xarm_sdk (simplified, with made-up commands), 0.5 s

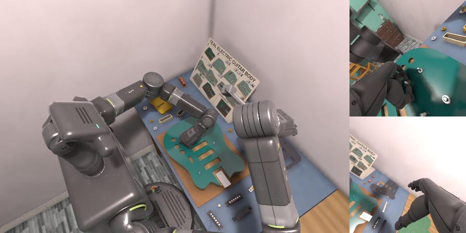R 446 -183 1339, 0 0 -100, 100 0 0, 96, tips 15 -12 123, 21 106 124, 4 106 125, -13 107 122, -28 104 102. L 365 115 869, 0 0 -100, 98 -19 0, 8, tips 18 -31 107, 18 -62 109, 6 -45 62, -10 -42 56, -22 -42 51. Base. Camera 126 -319 1890, 21 50 -84, 86 -51 -9
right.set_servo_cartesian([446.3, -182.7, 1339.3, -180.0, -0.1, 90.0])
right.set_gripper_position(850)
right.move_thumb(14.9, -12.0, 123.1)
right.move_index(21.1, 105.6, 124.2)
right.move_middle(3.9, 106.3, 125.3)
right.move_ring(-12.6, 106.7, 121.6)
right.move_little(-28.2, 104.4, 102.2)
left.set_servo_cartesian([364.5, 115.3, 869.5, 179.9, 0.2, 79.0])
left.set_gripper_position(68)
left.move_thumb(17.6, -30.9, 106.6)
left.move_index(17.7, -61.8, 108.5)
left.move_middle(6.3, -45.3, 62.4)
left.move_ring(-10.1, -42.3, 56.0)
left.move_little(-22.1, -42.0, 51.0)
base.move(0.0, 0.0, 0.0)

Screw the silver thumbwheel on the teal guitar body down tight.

right.set_servo_cartesian([446.4, -182.5, 1339.2, -180.0, -0.1, 90.0])
left.set_servo_cartesian([364.9, 115.2, 871.9, 179.8, 0.1, 86.2])
left.set_gripper_position(124)
left.move_thumb(17.0, -25.5, 106.6)
left.move_index(17.0, -67.8, 108.4)
left.move_middle(6.4, -44.8, 63.9)
left.move_ring(-10.6, -41.8, 56.6)
left.move_little(-21.7, -42.1, 50.9)
